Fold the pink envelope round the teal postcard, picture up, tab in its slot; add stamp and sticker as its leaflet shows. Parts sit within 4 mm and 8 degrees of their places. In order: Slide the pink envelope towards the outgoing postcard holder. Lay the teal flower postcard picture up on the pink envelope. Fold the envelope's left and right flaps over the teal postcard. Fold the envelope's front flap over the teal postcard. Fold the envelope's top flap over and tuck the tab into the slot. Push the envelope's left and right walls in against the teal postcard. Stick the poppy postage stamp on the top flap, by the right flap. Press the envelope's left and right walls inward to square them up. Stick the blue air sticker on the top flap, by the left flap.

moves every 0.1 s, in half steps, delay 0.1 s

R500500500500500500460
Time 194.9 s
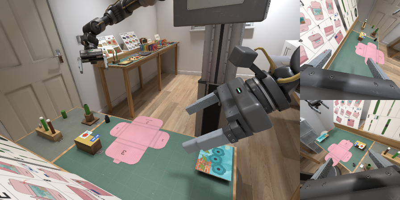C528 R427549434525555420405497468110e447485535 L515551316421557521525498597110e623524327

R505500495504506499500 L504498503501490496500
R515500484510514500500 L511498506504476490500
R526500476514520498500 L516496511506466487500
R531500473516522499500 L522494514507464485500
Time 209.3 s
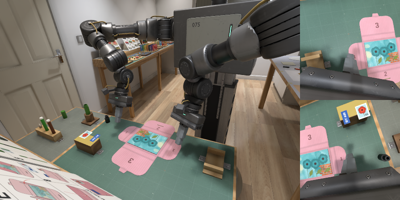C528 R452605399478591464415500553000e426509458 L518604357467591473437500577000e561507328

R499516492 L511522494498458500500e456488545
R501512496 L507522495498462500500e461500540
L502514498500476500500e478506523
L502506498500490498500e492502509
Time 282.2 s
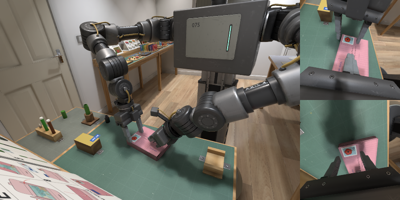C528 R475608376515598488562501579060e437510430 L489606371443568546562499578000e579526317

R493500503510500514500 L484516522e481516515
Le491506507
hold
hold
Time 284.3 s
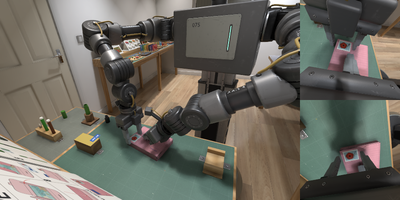C528 R474611376505600495561501579060e441510423 L485609376441567546562500578000e574529321

hold
R496502497
R495502495e505492495
R493502493e505496495
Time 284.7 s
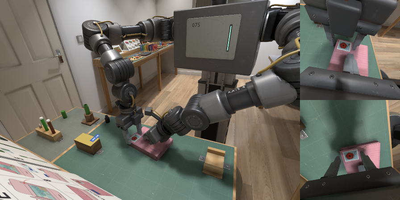C528 R474611376505600495561501579061e441510423 L485609376441566546562500578000e574530321

R491502490
hold
hold
hold
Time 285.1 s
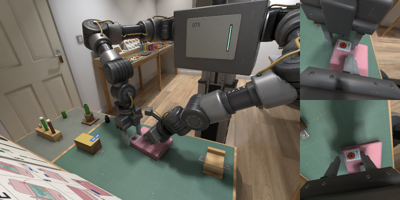C528 R473611375505600495562500579061e442509423 L485609376441567546562500578000e574530321

R497502495 L500512498
hold
R495502495
R495500495
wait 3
R498500498
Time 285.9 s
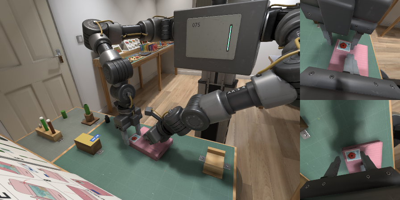C528 R473611375505600495562501579061e442509423 L485609376441566546562500578000e574530321

hold
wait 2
R500492498 L502500498
R500486500500498500480 L505488497
R502488500500484500500 L512486490
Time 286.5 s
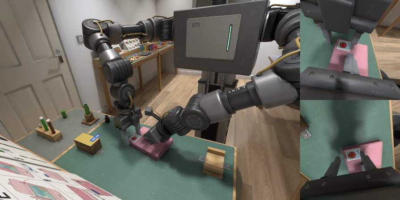C528 R473610375505600495561501579060e442509423 L485609376442567546562500578000e574529320

R503494505502470500500 L525490482
R505498505502460500500 L534498477
R505500505500458500500 L535498475
R505502505500458500500 L521498485
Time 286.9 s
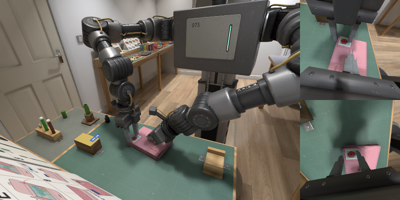C528 R473609375506600496544501590040e442507422 L490607373442567546562500578000e578527318

R503502507500460500500e505488495
R505502509500460500500 L500500502
R507500509500460500500 L500500500
R509500510500458500500
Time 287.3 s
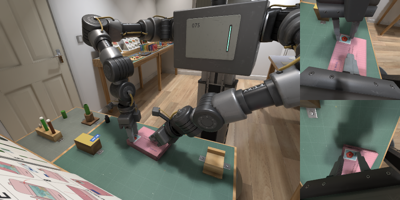C528 R474609377507600498517501599040e443505422 L492607372442567546562500578000e581527316

R509500508500458500500
R507502509500460500500
R506502511500460500500
R508502512500458500500
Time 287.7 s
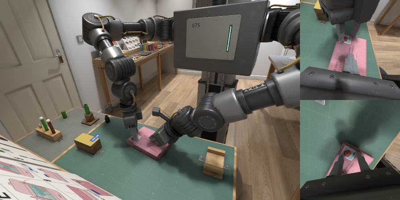C528 R475609378507600500489501599040e444504421 L492607371442567546562500578000e581527316

R509502510500458500500e508488491
R509502510500460500500
R507500509500460500500
R505500509500460500500e500508500
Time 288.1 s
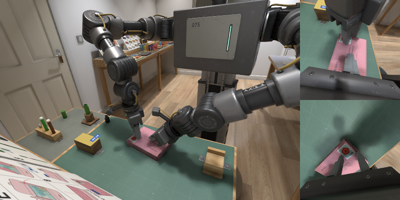C528 R477609380507600502461501592040e445502419 L492607371442567546562500578000e581527316

R505500507500460500500e498512502
R505502507502460500500 L500506500
R503502505502458500500 L500512500
R504500503500458500500 L502518500
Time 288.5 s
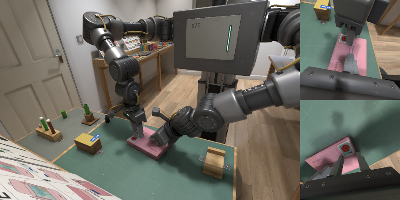C528 R478610382506600504437500577040e445503419 L492608371442567546562500578000e581527316

R503500505500462500500 L502516500
R501500504500476500500 L500512500
R500500502500490500500 L502512500
hold
